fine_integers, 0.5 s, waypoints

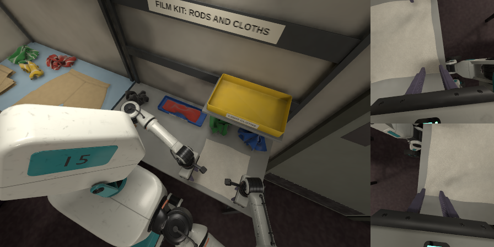R 281 -441 40, -1 0 -100, 100 -2 -1, 46. L 282 -205 41, -1 -20 -98, -100 1 1, 46. Base. Camera 77 -259 973, 44 22 -87, 43 -90 -1
28123,-44136,3981,-22381,-21962,22,4626,28152,-20475,4143,20952,-21239,2047,4619,0,0,0

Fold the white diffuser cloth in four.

28132,-44221,1342,-22383,-21986,14,4627,27948,-20866,1537,21012,-21217,2229,4619,-7,-1,-4
